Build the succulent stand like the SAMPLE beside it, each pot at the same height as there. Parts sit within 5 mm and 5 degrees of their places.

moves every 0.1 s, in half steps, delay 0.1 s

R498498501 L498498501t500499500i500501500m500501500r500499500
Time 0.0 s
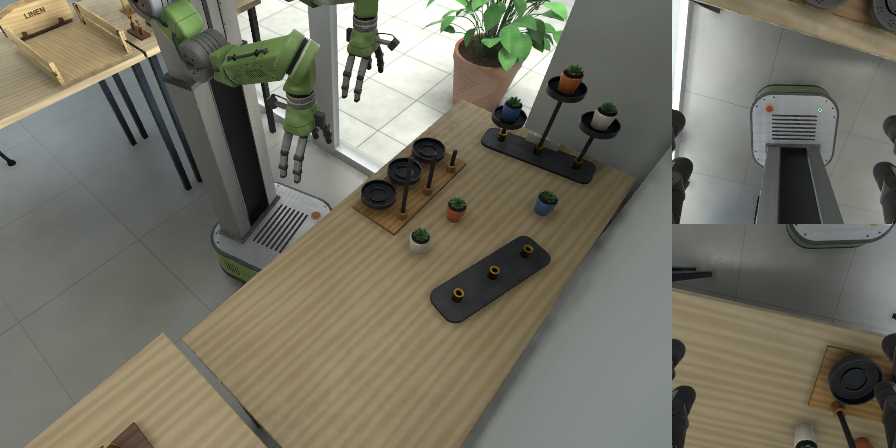C552 R480673439500600500548500588126t518426647i518574647m482574647r482426647e423634484 L517669507500600500452500412126t518574647i518426647m482426647r482574647e472627566

L497498513500492500500t500494500i500506500m500506500r500494500
L495498527500480500500t500488500i500512500m500512500r500488500
L493498539500472500500t500489500i500512500m500512500r500488500
L492496542500468500500t500491500i500511500m500511500r500489500
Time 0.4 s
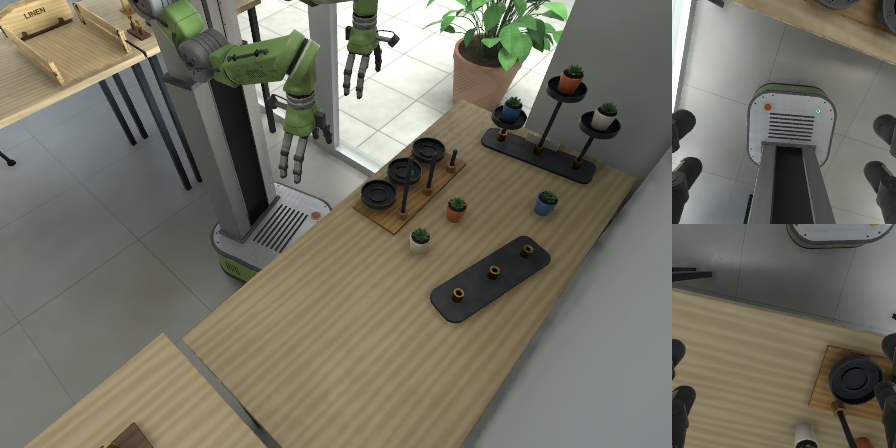C552 R480673439500600500548500588126t518426647i518574647m482574647r482426647e423634484 L516668510500600500460500408114t518565647i518435647m482435647r482565647e471627568

L493498539500464500500t500494500i500511500m500511500r500489500
R499500503 L493498537500464500500t500495500i500511500m500511500r500489500
L494498534502464499500t500495500i500511500m500511500r500489500
L494498534502464499500t500493500i500511500m500511500r500489500
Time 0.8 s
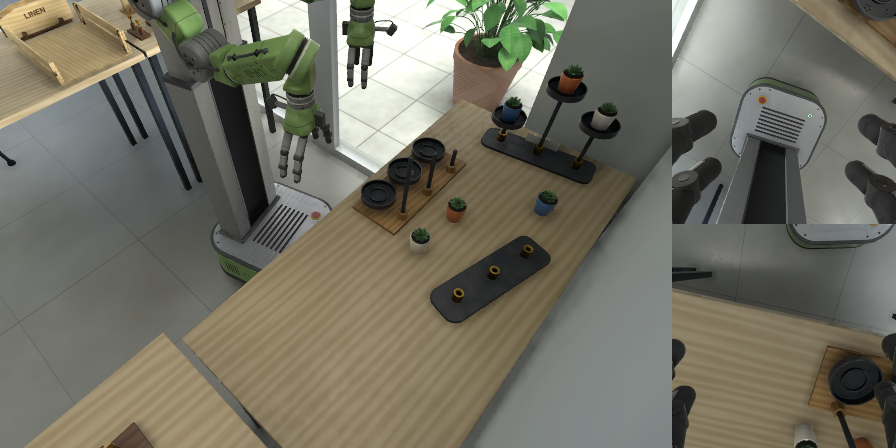C552 R480673439500600500548500588126t518426647i518574647m482574647r482426647e423634484 L515668518500600499484499401092t518556647i518449647m482449647r482551647e467628573

L494498534501464502500t500492500i500511500m500511500r500489500
L494498534500466500500t500491500i500512500m500512500r500488500
L496498533500466500500t500491500i500512500m500512500r500488500
L494498534500464500500t500491500i500512500m500512500r500488500
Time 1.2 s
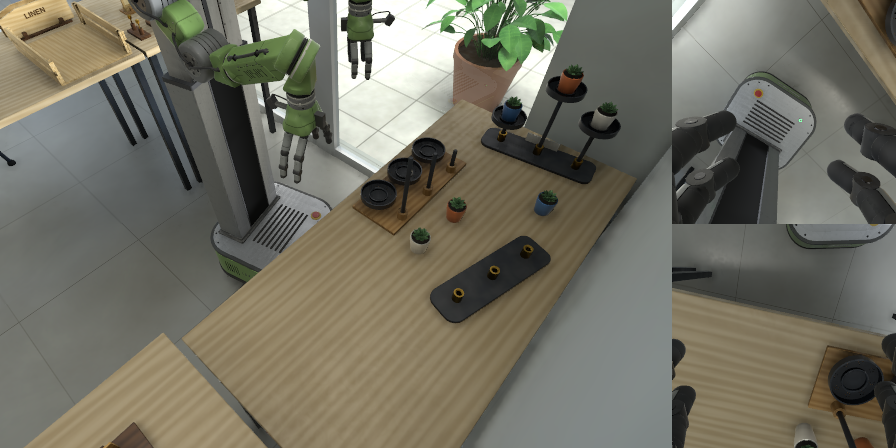C552 R480673439500600500548500588126t518426647i518574647m482574647r482426647e423634484 L514668525500600500510499401069t518546647i518462647m482462647r482538647e463629577

L494498534500464500500t500492500i500512500m500512500r500488500
L494498534502466499500t500489500i500507500m500507500r500493500
L495500536503466501500t500488500i500506500m500506500r500494500
L494500538501464502500t500488500i500504500m500504500r500496500
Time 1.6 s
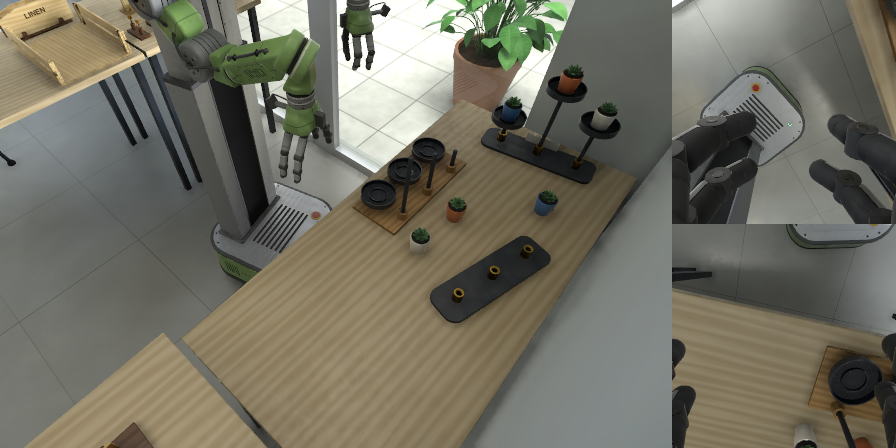C552 R480673439500600500548500588126t518426647i518574647m482574647r482426647e423634484 L514667532500600500535500406044t518534647i518474647m482474647r482526647e459630580

L493498539500466500500t500497499i500507499m500507499r500493499
L493498539500468500500t500489496i500518494m500518494r500482494
L494500529500478500500t500498500i500501500m500501500r500499500
Lt500492498i500507497m500507497r500493497
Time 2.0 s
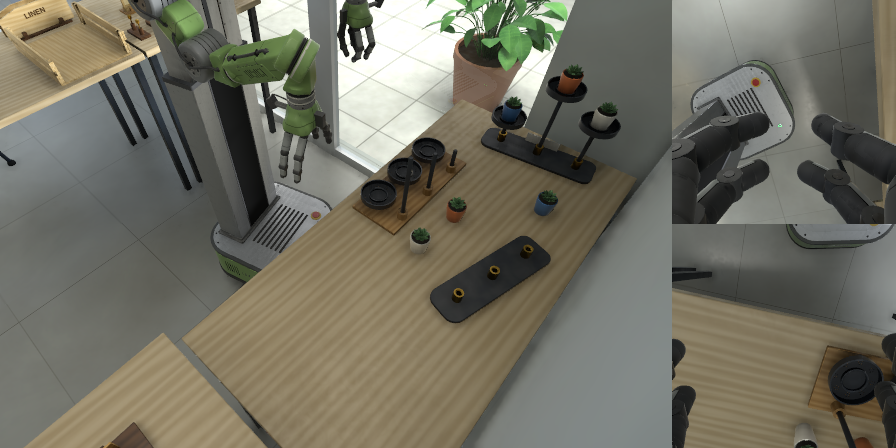C552 R480673439500600500548500588126t518426647i518574647m482574647r482426647e423634484 L513667540500600499557499418021t518523645i518486644m482486644r482514644e454630583

L499500503502498499500t500501502i500491503m500491503r500509503
hold
hold
hold
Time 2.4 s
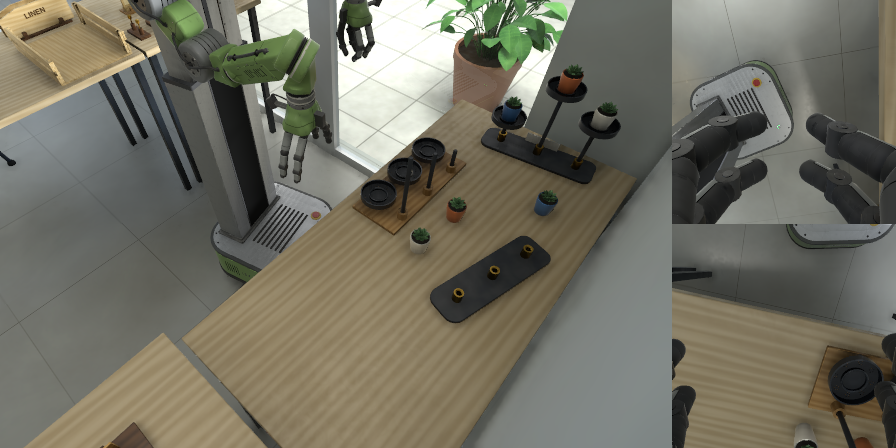C552 R480673439500600500548500588126t518426647i518574647m482574647r482426647e423634484 L512667541500600500559500419027t518522647i518479647m482479647r482521647e453630583

Li500499500m500499500r500501500
hold
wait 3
B501499498
B504497492
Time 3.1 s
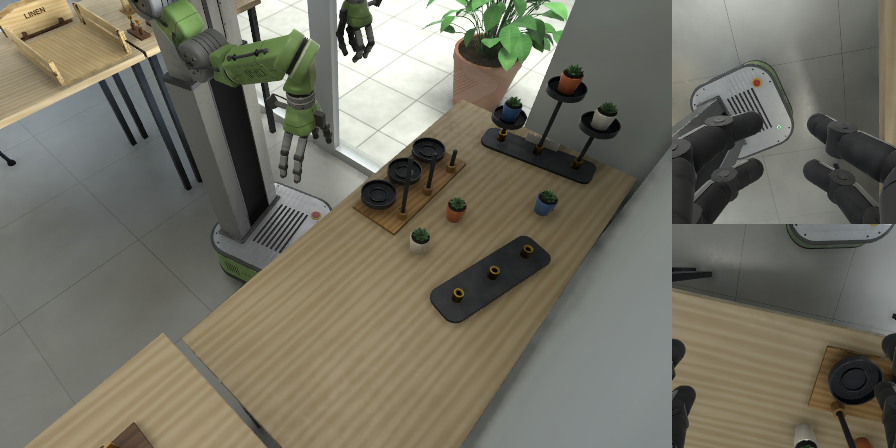C552 R480673439500600500548500588126t518426647i518574647m482574647r482426647e423634484 L512667541500600500558500419029t518523647i518478647m482478647r482522647e453630583

B510492482
B516487470
L501500493 B522482459
B527477449
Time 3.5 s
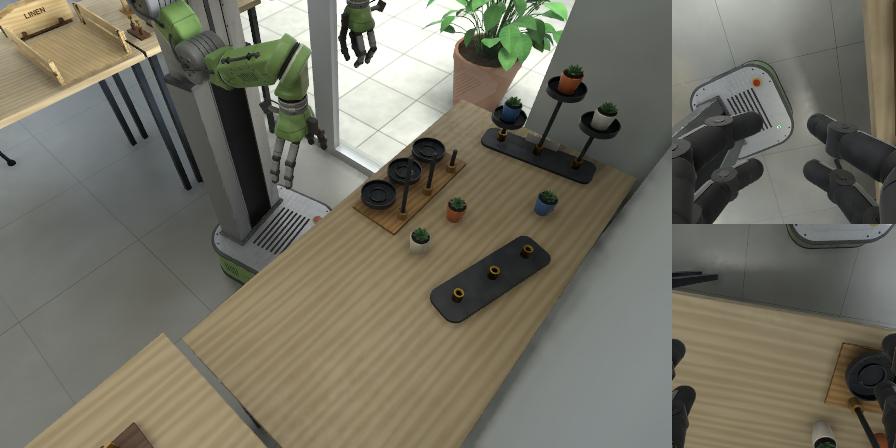C552 R476672432500600500553500585126t518426647i518574647m482574647r482426647e422634480 L514667531500600499553499415029t518523647i518478647m482478647r482522647e457630577

B531473440
B535469432
B537467427
B539465422
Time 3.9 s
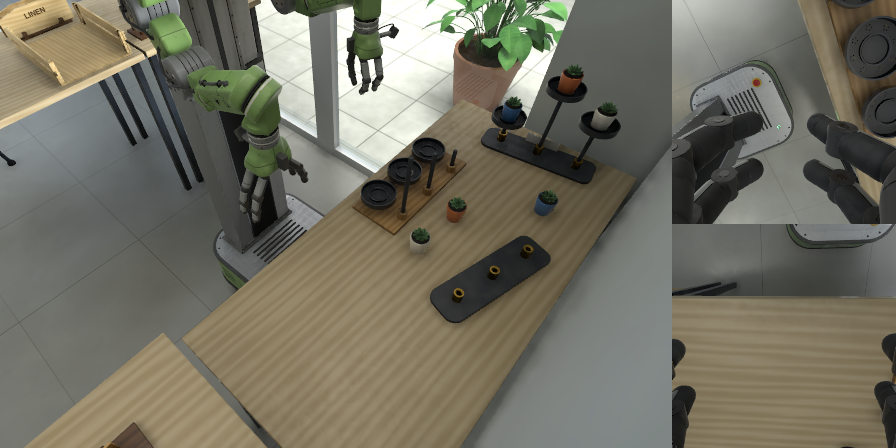C552 R462673406500600500568500574126t518426647i518574647m482574647r482426647e417634466 L517667497500600500537500407029t518523647i518478647m482478647r482522647e468630556

B541463419
L496498500500500500500 B542462418
B541463419
B540464420
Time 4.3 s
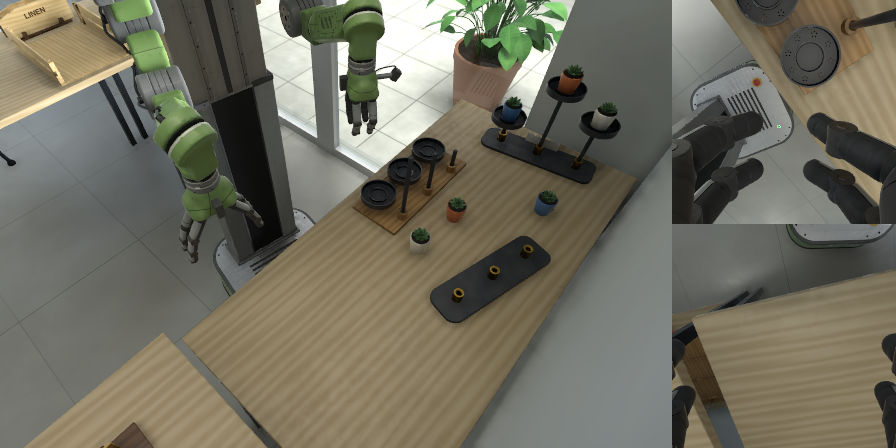C552 R436673379500600500583500556126t518426647i518574647m482574647r482426647e407634448 L511667455500600500514500401029t518523647i518478647m482478647r482522647e477630524

B539465423
B536467429
Re501516497 B533471436
B529475444
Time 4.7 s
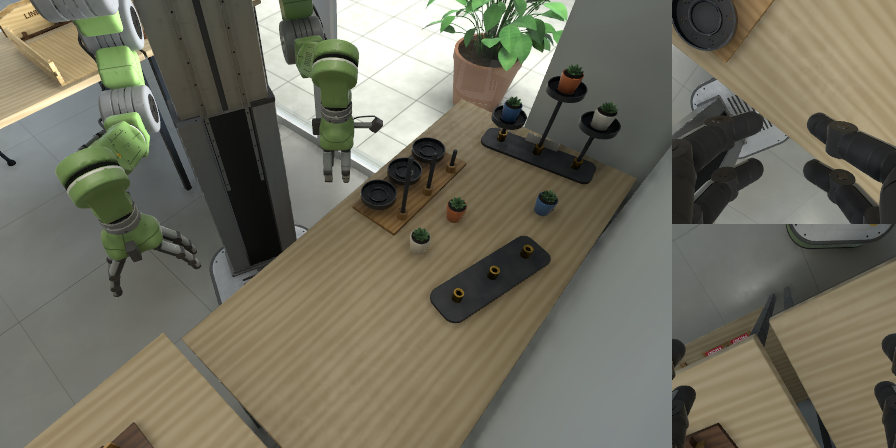C552 R407673360500600501593500536126t518426647i518574647m482574647r482426647e393634433 L497667417500600500493500400029t518523647i518478647m482478647r482522647e479630492

B524480453
B519484463
Re500514496 B514489474
Re500514496 B508494485
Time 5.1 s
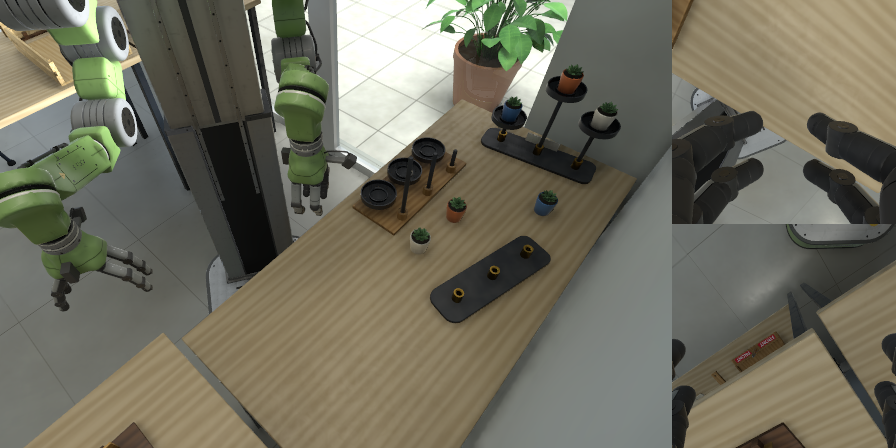C552 R388673352500600500597500524126t518426647i518574647m482574647r482426647e383635426 L484667397500600500480500402029t518523647i518478647m482478647r482522647e476630472

hold
hold
hold
R501498502
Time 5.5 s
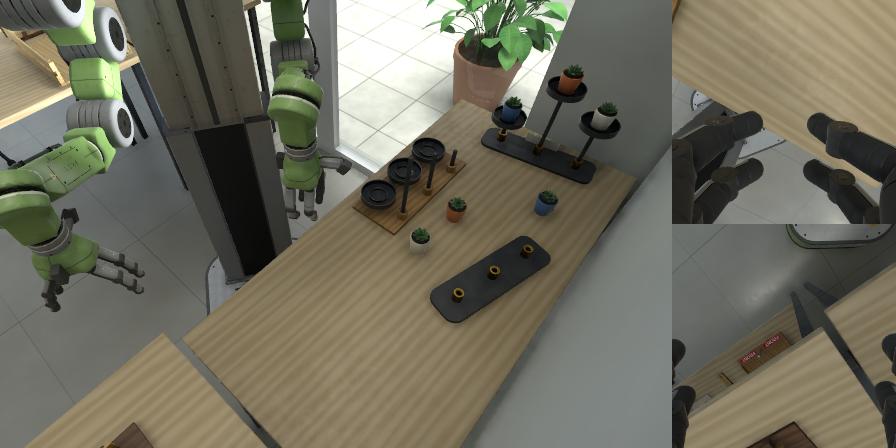C552 R386673352500600500597500522126t518426647i518574647m482574647r482426647e381635425 L483667396500600500478500402029t518523647i518478647m482478647r482522647e475630468

hold
hold
hold
hold
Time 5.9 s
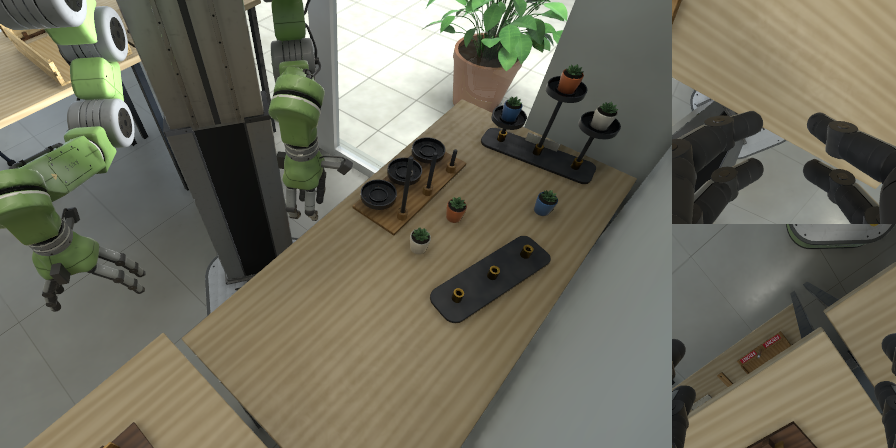C552 R386673352500600500597500522126t518426647i518574647m482574647r482426647e381635424 L483667395500600500478500402029t518523647i518478647m482478647r482522647e475630468

hold
hold
L505500487
L509500464
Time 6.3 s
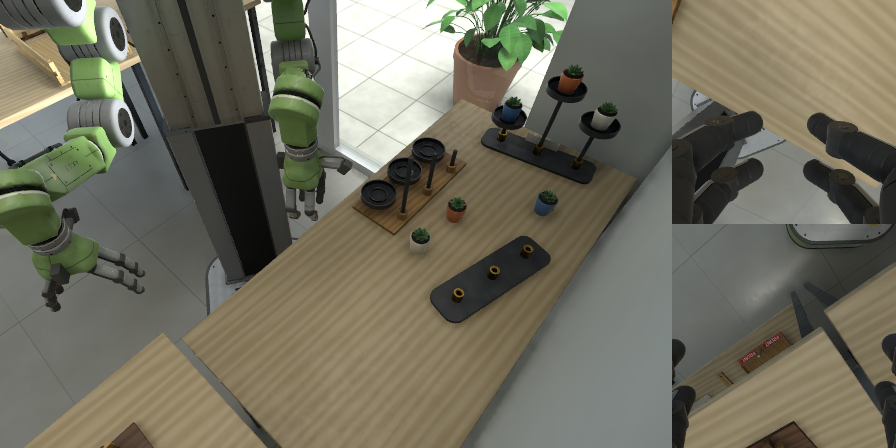C552 R386673352500600500597500522126t518426647i518574647m482574647r482426647e381635424 L483667395500600500478500402029t518523647i518478647m482478647r482522647e475630468

L519504444
L530508430
L545512420e510502421
L559514415e515494417
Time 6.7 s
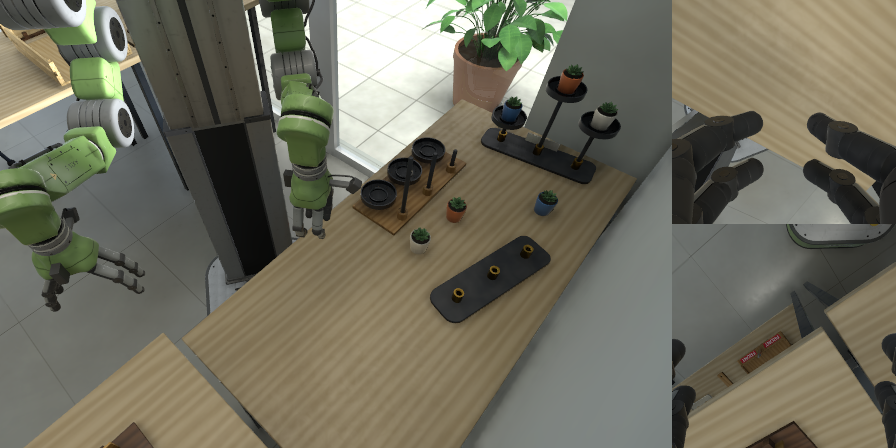C552 R386673352500600500597500522126t518426647i518574647m482574647r482426647e381635424 L488669383500600501478501402029t518523647i518478647m482478647r482522647e476631456

L573514422e521492421
L585514434e526498425
L598512450e531500436
L606510466
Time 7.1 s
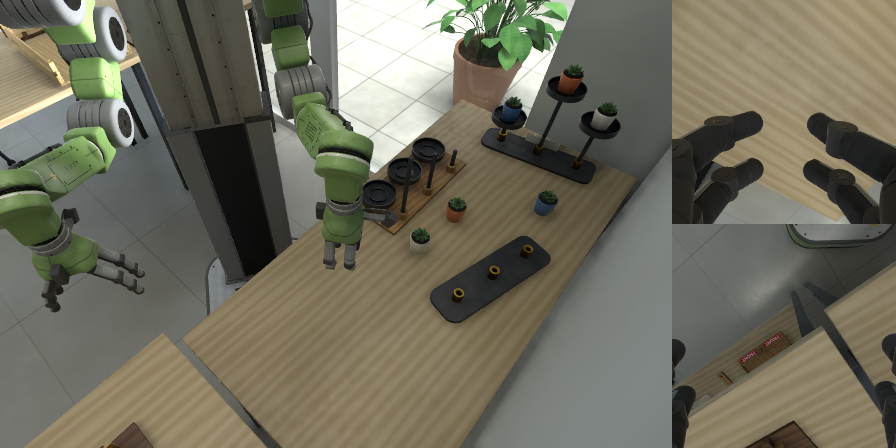C552 R386673352500600500597500522126t518426647i518574647m482574647r482426647e381635424 L504672367499600501478501402029t518523647i518478647m482478647r482522647e481629439

L609508486
L612506505
L610504524
L606500539
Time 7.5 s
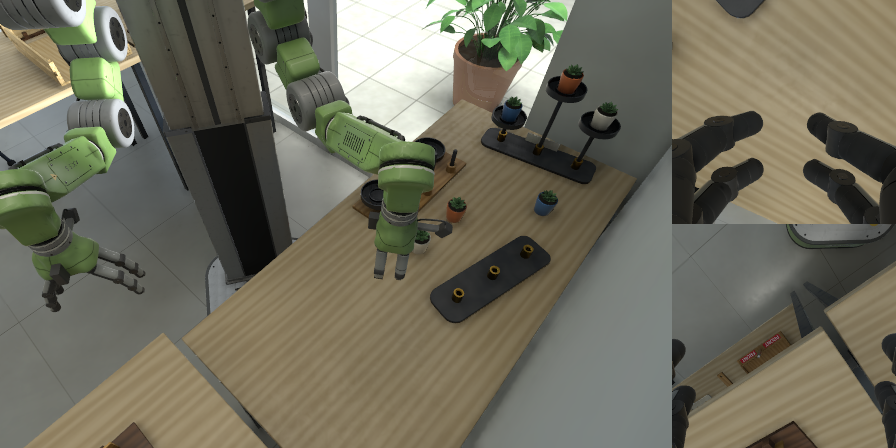C552 R386673352500600500597500522126t518426647i518574647m482574647r482426647e381635424 L526674364499600500478500402029t518523647i518478647m482478647r482522647e489628430

L599498556
L593496566
L583494577
L575492584
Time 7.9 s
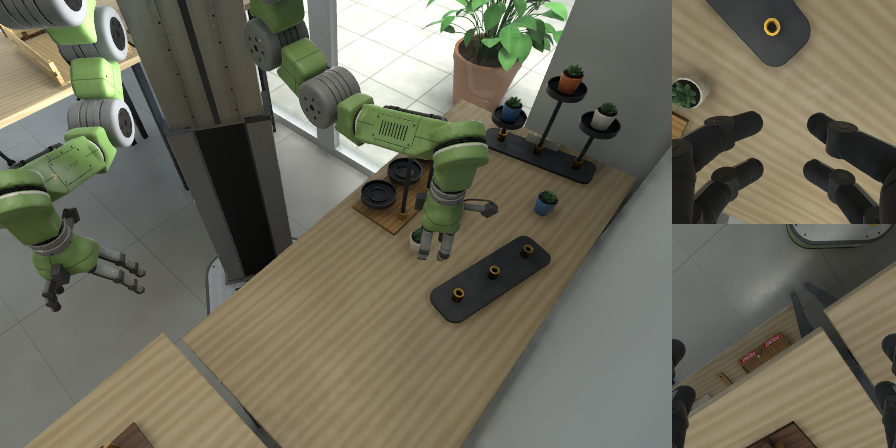C552 R386673352500600500597500522126t518426647i518574647m482574647r482426647e381635424 L547674376499600500478500402029t518523647i518478647m482478647r482522647e495627431

L566490593
L557488597
L544486603
L531486608
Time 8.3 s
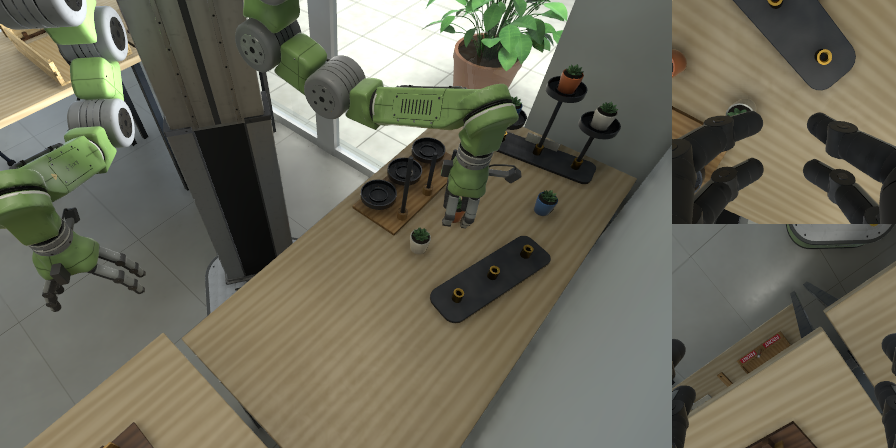C552 R386673352500600500597500522126t518426647i518574647m482574647r482426647e381635424 L561672395500600499478499402029t518523647i518478647m482478647r482522647e498625436

L512486610
L497484611e471502536
L475484608e457508535
L454484601e443510533
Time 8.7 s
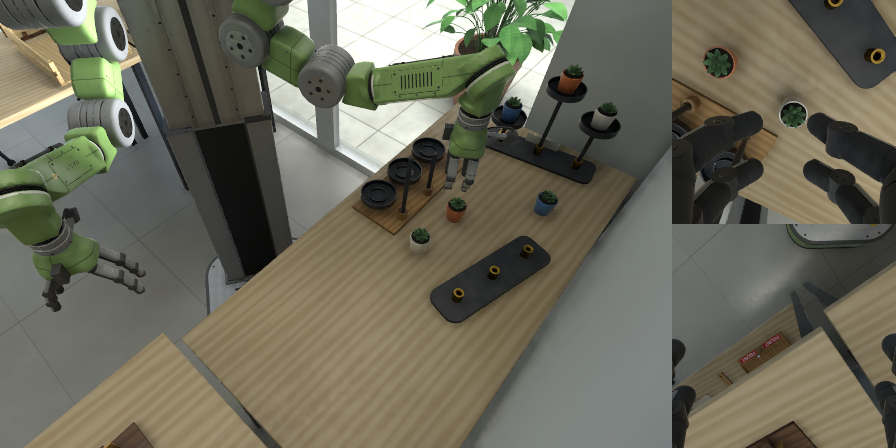C552 R386673352500600500597500522126t518426647i518574647m482574647r482426647e381635424 L563669418500600499478499402029t518523647i518478647m482478647r482522647e494624444

L431488587e426506530
L419490571e417506525
Re500498500 L415494549e417508521
L419498531
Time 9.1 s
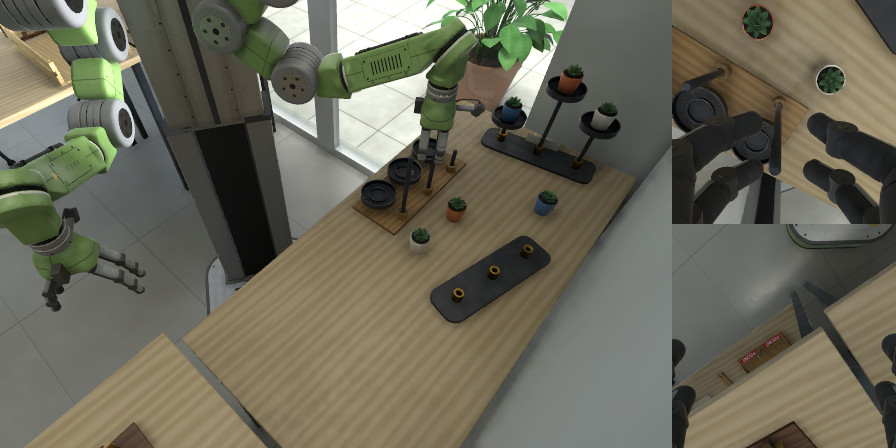C552 R386673352500600500597500522126t518426647i518574647m482574647r482426647e381635424 L549666434501600499478499402029t518523647i518478647m482478647r482522647e479626451

L433504517
L450508507
L474506502
hold
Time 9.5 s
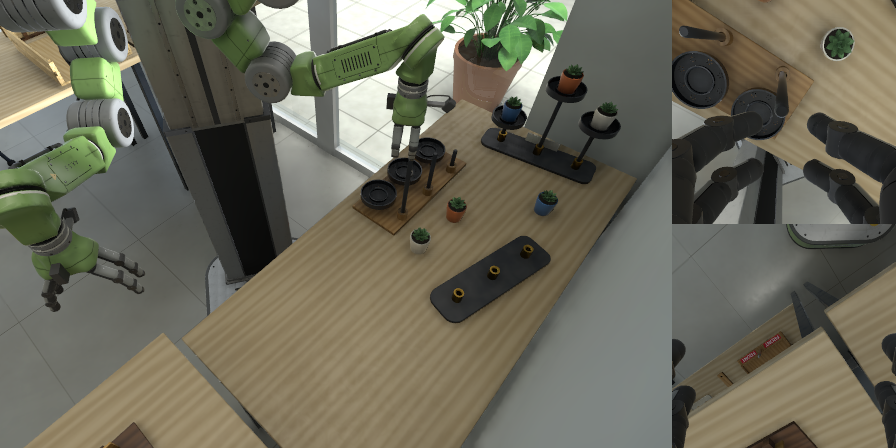C552 R386673352500600500597500522126t518426647i518574647m482574647r482426647e381635424 L536667438501600500478500402029t518523647i518478647m482478647r482522647e465627454

L500500500
hold
hold
L504506503
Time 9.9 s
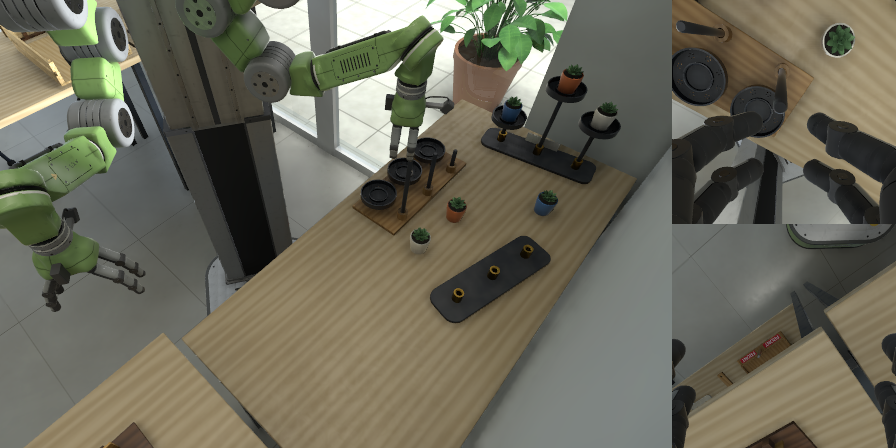C552 R386673352500600500597500522126t518426647i518574647m482574647r482426647e381635424 L536667437500600500478500402029t518523647i518478647m482478647r482522647e465627454

L506516504
L506534504
L502552504
L498558501
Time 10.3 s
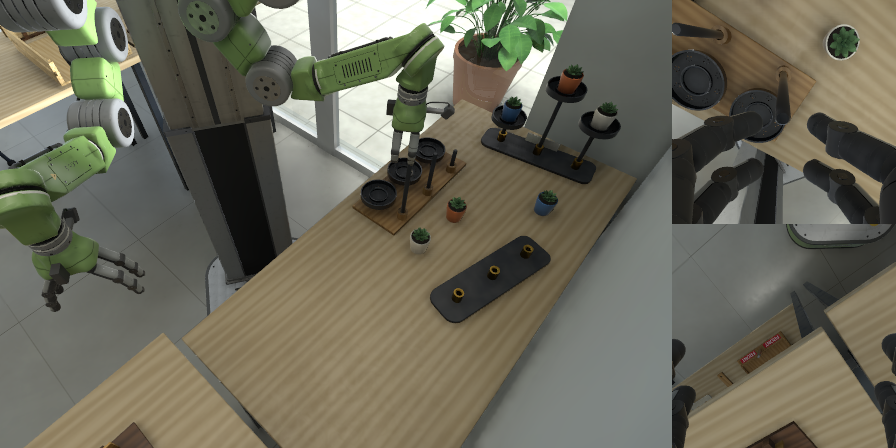C552 R386673352500600500597500522126t518426647i518574647m482574647r482426647e381635424 L537672438500600500478500402029t518523647i518478647m482478647r482522647e465629454

L498556501
L500550500
L500540500
L498522501
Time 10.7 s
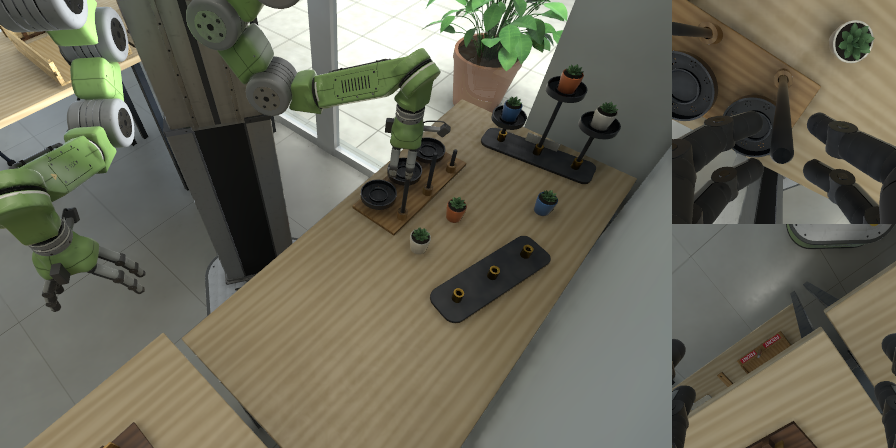C552 R386673352500600500597500522126t518426647i518574647m482574647r482426647e381635424 L537684438500600500478500402029t518523647i518478647m482478647r482522647e464636454

L499508503
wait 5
L499498503
hold
hold
hold
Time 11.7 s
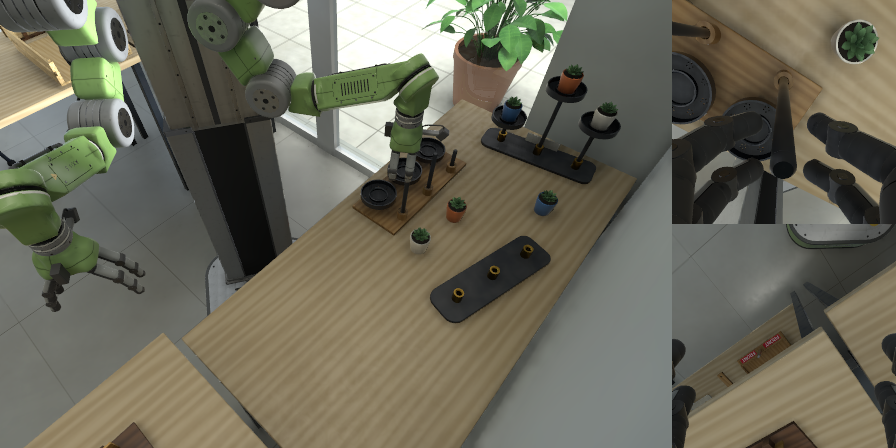C552 R386673352500600500597500522126t518426647i518574647m482574647r482426647e381635424 L537686438500600500478500402029t518523647i518478647m482478647r482522647e464637454

Lt500494500i500505500m500505500r500495500
hold
Lt500494500i500505500m500505500r500495500
Lt500494500i500506500m500506500r500494500
Lt500494500i500505500m500505500r500495500
